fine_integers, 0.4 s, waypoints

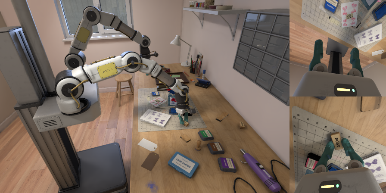R 598 -201 30, 7 -16 -98, -92 -39 0, 19. L 479 126 232, 0 0 -100, 0 -100 0, 72. Camera 203 -833 627, 22 83 -51, 96 -29 -5
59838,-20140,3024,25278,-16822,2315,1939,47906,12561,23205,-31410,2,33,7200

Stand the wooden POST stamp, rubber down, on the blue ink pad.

59834,-17769,6450,27054,-14128,2468,945,47906,12557,23193,-31411,1,17,7200
